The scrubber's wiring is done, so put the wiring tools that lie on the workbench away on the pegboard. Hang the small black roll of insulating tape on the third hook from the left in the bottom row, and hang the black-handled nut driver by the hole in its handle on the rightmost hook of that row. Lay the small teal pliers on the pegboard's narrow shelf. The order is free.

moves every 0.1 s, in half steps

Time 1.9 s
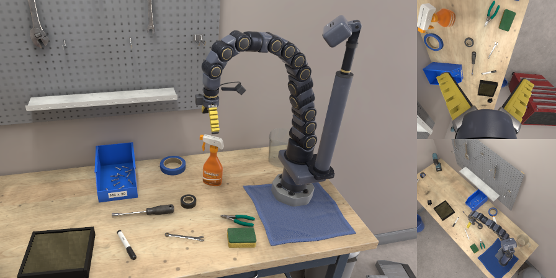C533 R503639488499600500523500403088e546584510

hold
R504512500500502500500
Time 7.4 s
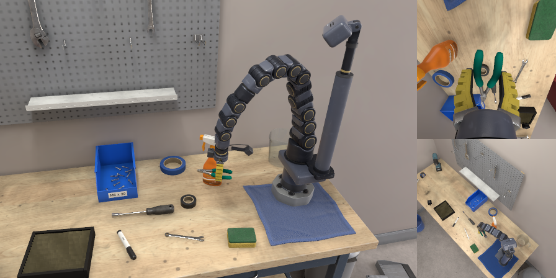C533 R511696506497599511492511401045e539606505

R421420555502484511500
R423420554502484511500
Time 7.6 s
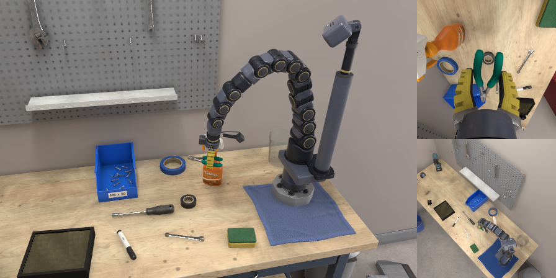C533 R502687512492599512497511401045e539601511

R423422554504484512500
R423422554504486512500
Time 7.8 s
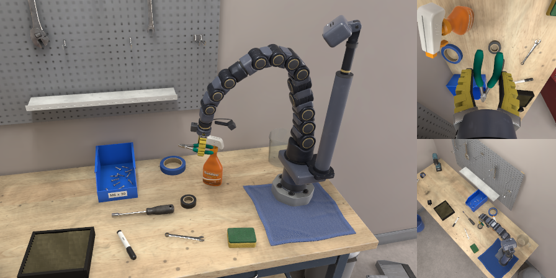C533 R494678518487598512503513401045e538597517

R419422552504486512500
R423422554505484510500
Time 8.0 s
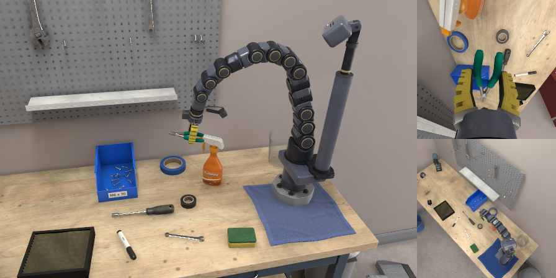C533 R485669524481597513508515401045e536595522

R423422554504484512500
R423420554503484514500
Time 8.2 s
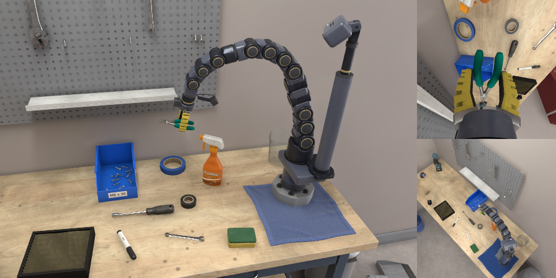C533 R476660531476596513513517402045e533593527

R422422556502486511500
R423430560502486511500
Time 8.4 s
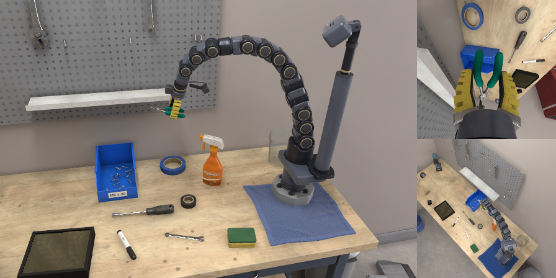C533 R468651537472595512518518403045e529592532

R429440567503488510500
R441460574502492507500
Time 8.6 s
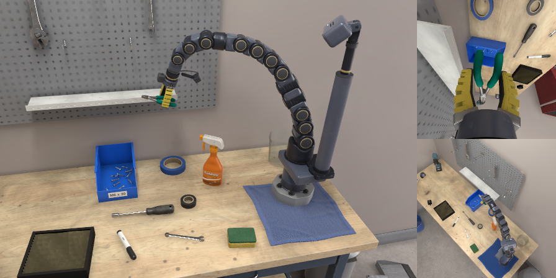C533 R460644544468594512522519404045e525593536

R449478581502496505500
R458494580
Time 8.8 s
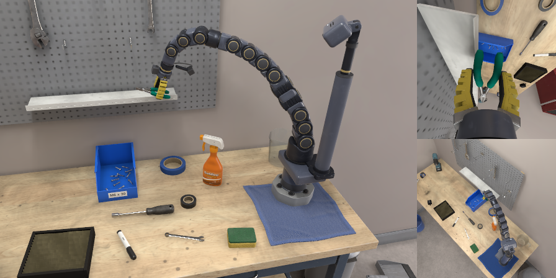C533 R455642553466593512523520405045e520596542

R466498575
R476504561
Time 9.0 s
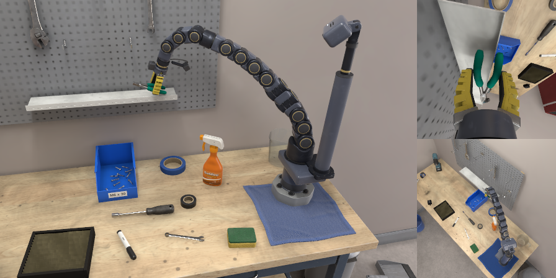C533 R451642562466593512523521405045e515601546

R483504543
R490500520
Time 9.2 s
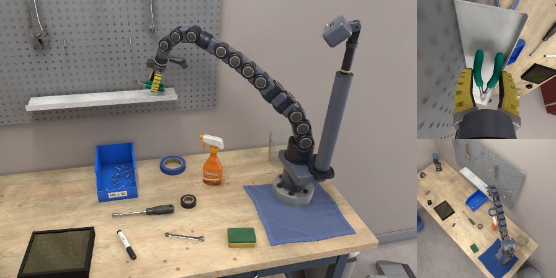C533 R449642567466593512523521405045e512604549

hold
hold
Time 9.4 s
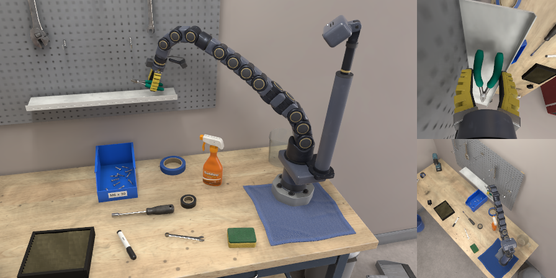C533 R449642567466593512523521405045e511605549

hold
hold
R497510507497500501500
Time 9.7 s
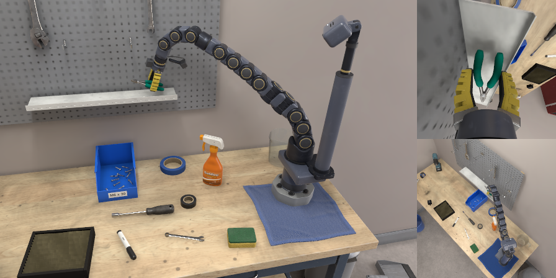C533 R448642567466593512523521405045e511605549

R496520516494500500500
R497526512493500497500
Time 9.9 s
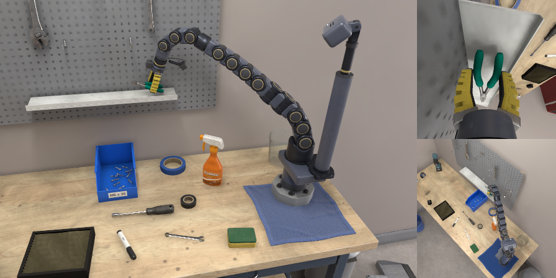C533 R448645569466594509523518404045e511606551

R500526504494500498500
R500522500
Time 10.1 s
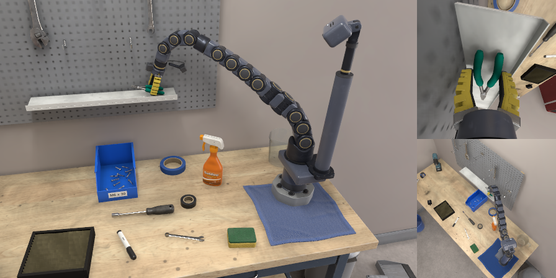C533 R448648570467594508523516404046e510607552

R500516500
hold
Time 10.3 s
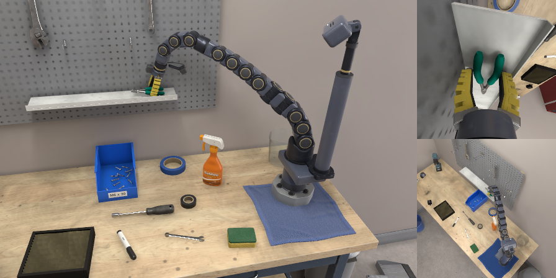C533 R448649570467594508523516404046e511607552

R501504498498500499500
hold
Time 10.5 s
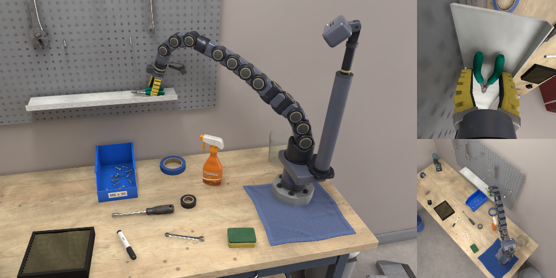C533 R448650570467594507523515404046e511607552

hold
R500500500500500500512
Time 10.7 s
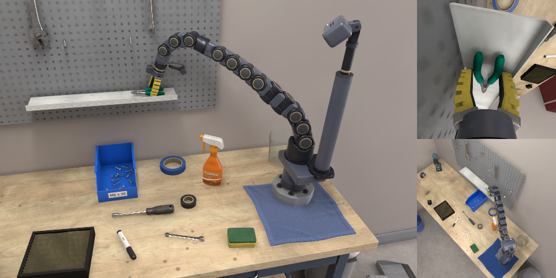C533 R448650569467594507523515404045e510608552

hold
hold
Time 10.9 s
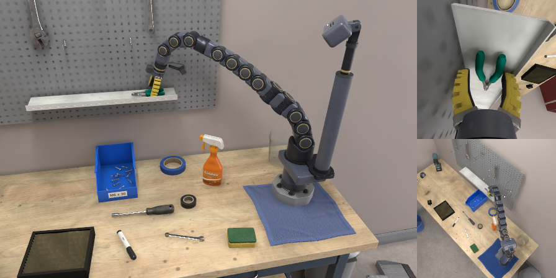C533 R448650570467594507523516404055e510608552

hold
hold
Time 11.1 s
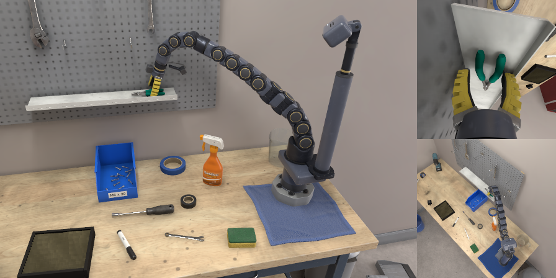C533 R448650570467594507523516404055e510608552

hold
R508480497504498501500
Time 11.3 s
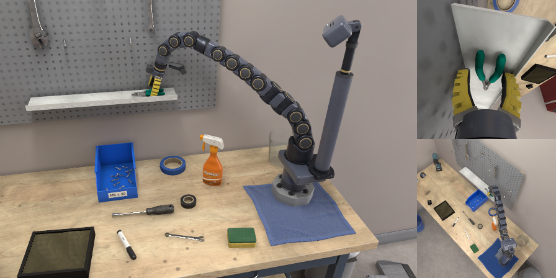C533 R448649570467594508523516404054e510608552

R516460493508498501500
R525452473508500501500
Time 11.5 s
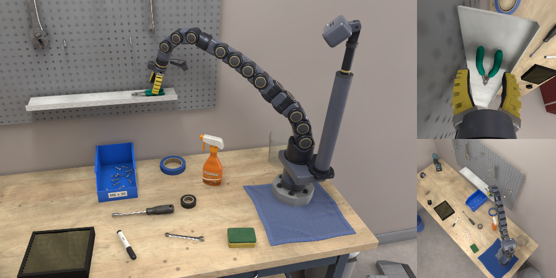C533 R450644568466593511523519405056e512605551

R535458449506500502500
R542476420504498501500
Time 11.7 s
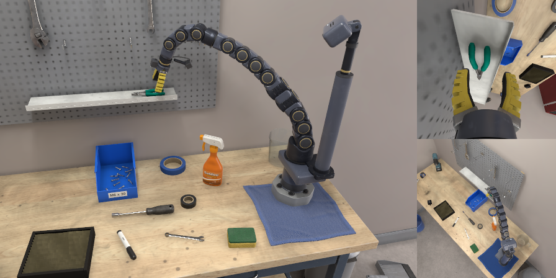C533 R454640562465593512523521405056e518599547

R545504402503496499500
R547532402500486494500
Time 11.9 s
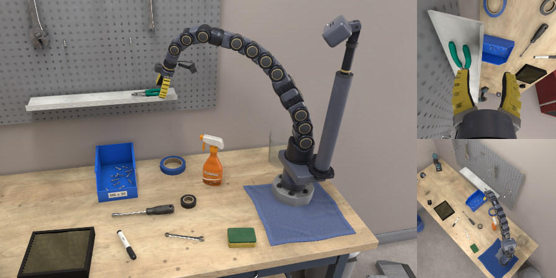C533 R459642550465593512526522406056e524594542

R545554412501474492504
R540576432502462490500
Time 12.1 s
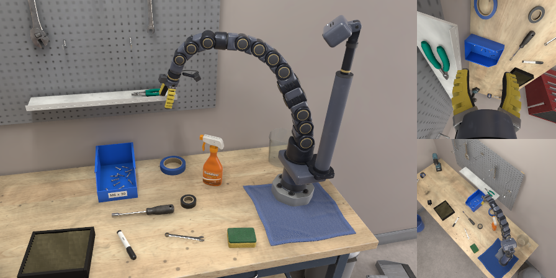C533 R464649541468594509538522410061e527592537

R535592449503454486507
R531596459504452484500
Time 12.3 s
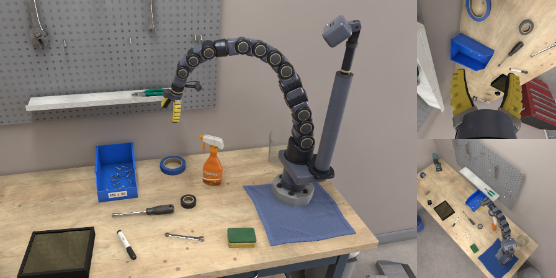C533 R468660536472596505554520419065e528595536

R531596460504452484500
R531598459504450484500
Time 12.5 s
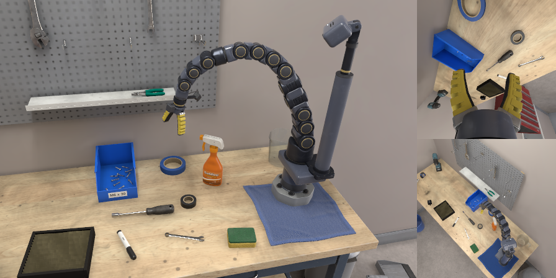C533 R471671532477597502570518430065e526598535

R531596460503452486506
R531600459504452484500
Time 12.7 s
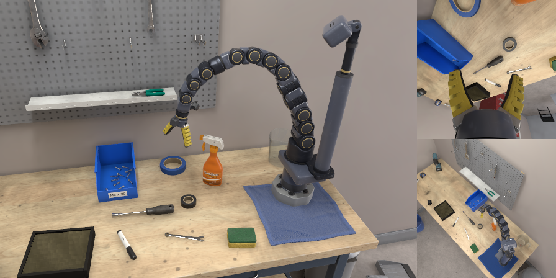C533 R474682528482598500582515445072e523603534

R531598460504452484500
R533598459504450484500
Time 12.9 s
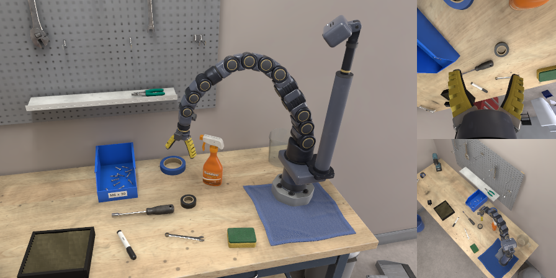C533 R478693523489599499592510462072e520609532

R531596459503450486505
R528596462503454486500
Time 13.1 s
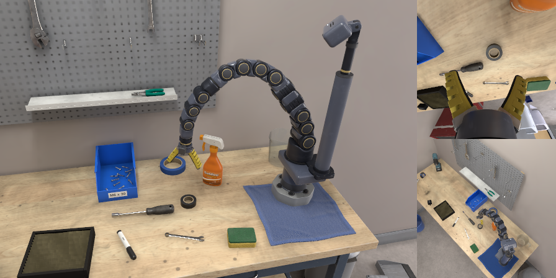C533 R481704519495600499598505480078e516616529

R524592466503460488500
R518588477503474493500
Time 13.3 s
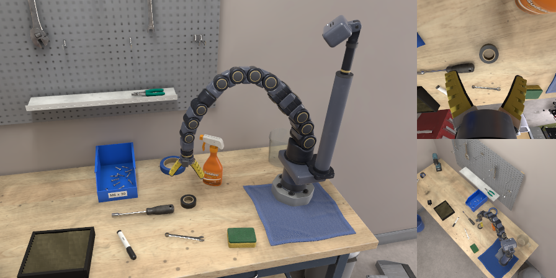C533 R483714515499600499600501494078e512623526

R511582489501486496500
R505564498
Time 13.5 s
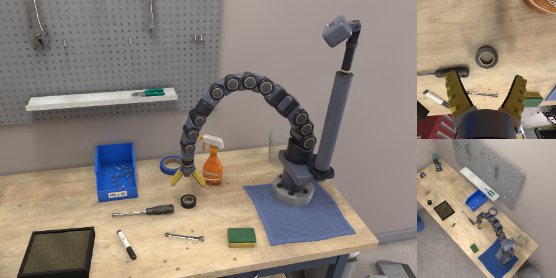C533 R484723514500600500600500498078e509630524

R503542499
R500522500
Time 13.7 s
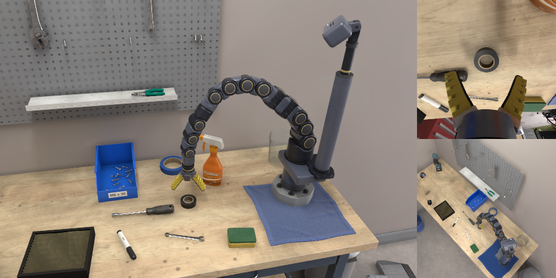C533 R484726514500600500600500498078e507634523

hold
R500500500
hold
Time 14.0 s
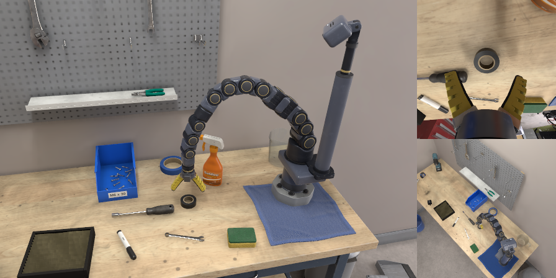C533 R484727514500600500600500498078e507634523

hold
R500520500
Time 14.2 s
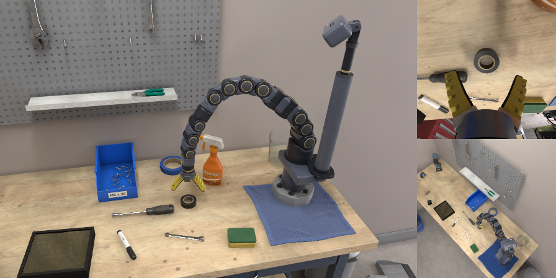C533 R484727514500600500600500497078e507634523

R498542499
R499554497
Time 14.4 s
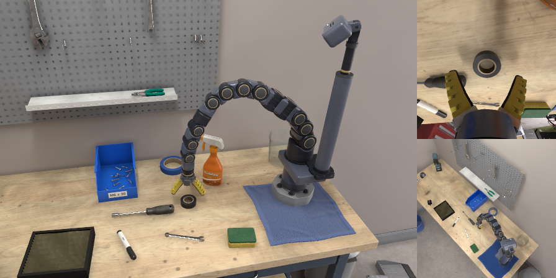C533 R484733514500600500600500498078e505638522

R501554498
R502544501
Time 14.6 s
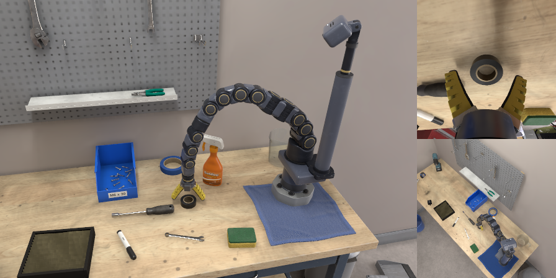C533 R484739514501600500600499498078e504643521

R497528501
R497514501
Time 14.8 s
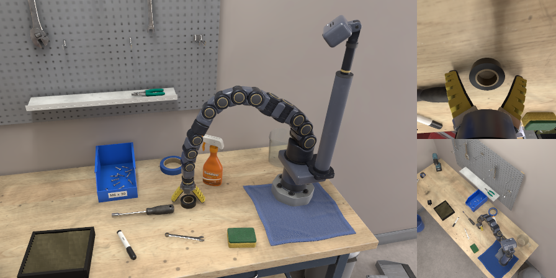C533 R484741514500600500600500498078e503646521

R500504500
R500500500500500500460
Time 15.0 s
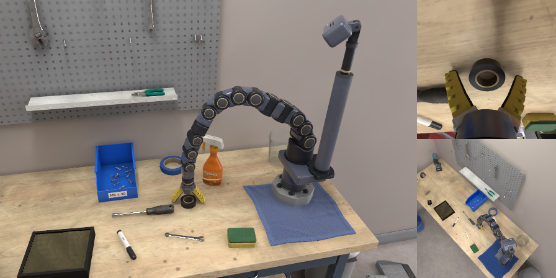C533 R484741514500600500600500498078e503647521

R500500500500500500460
R500500500500500500460
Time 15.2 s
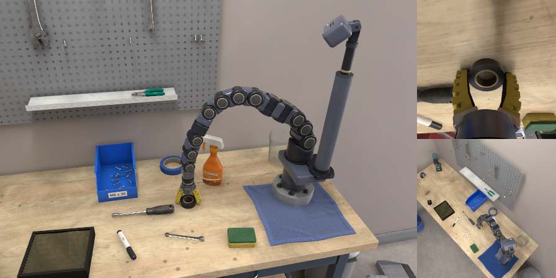C533 R484742514500600500600500498057e503647521

R500500500500500500460
R500500500500500500490
